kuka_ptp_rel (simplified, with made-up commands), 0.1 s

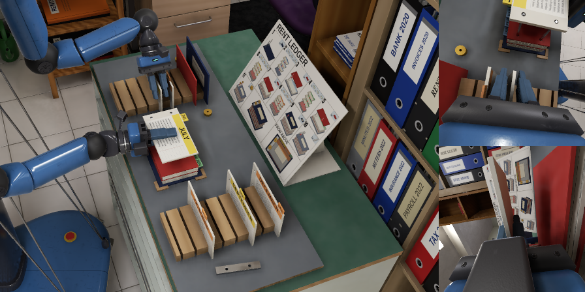R joints -47 -8 85 71 37 23, 494 40 113, 98 21 0, 0 0 -100, 9. L joints 23 0 105 37 -104 97, 449 229 91, 20 -55 -81, -94 -35 0, 22. Torso joints 803. Base. Camera 552 -1041 1309, 5 66 -75, 100 -2 5

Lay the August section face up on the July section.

R: GRIP(0.0)
L: GRIP(0.0)
